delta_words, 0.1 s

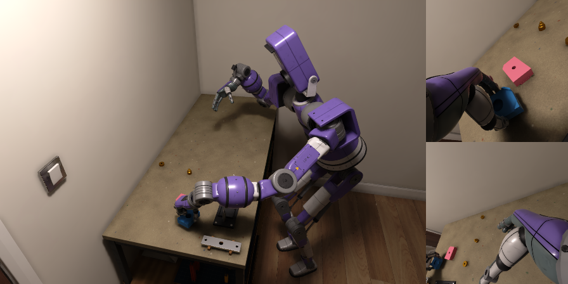R 16 708 1410, -10 51 -86, -84 42 35, 96, tips 15 -12 123, 21 106 124, 4 106 125, -13 107 122. L -148 930 846, -1 100 0, 83 1 -56, 50, tips 15 -14 125, 24 -79 126, 7 -79 125, -10 -40 59. Base. Camera 975, -3 56 83, 100 5 0

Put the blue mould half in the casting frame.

R right 0 L right 17 up 38 away 6 tipnear 1 ccw 2 tipleft 4 close 15t502465491i498518497m499519495r500499498 B500500500
